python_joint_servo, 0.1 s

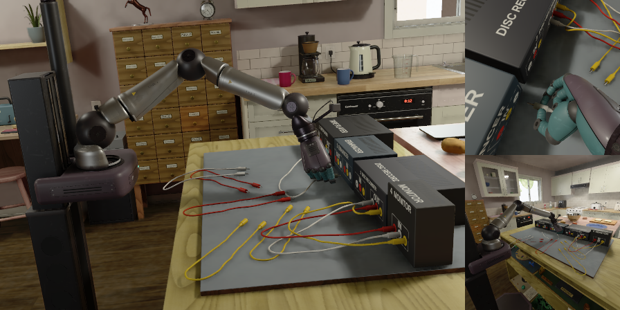R joints -17 63 -48 66 36 46 79, 738 -105 44, 39 33 -86, -3 -93 -37, 0, tips 18 35 106, 19 56 108, 6 45 62, -10 43 56, -22 42 51. Torso joints 707. Base. Camera 419 -1499 547, 3 96 -28, 100 -5 -8
arm.servo_j([-0.302, 1.095, -0.841, 1.144, 0.633, 0.804, 1.373])
arm.gripper.move(0.000)
arm.move_thumb(0.018, 0.035, 0.106)
arm.move_index(0.019, 0.056, 0.108)
arm.move_middle(0.006, 0.045, 0.062)
arm.move_ring(-0.010, 0.043, 0.056)
arm.move_little(-0.022, 0.042, 0.051)
torso.move(0.707)
base.move(0.000, 0.000, 0.000)

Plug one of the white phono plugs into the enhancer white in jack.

arm.servo_j([-0.295, 1.113, -0.839, 1.119, 0.634, 0.811, 1.385])
arm.move_thumb(0.019, 0.042, 0.103)
arm.move_index(0.020, 0.050, 0.105)
arm.move_middle(0.006, 0.045, 0.063)
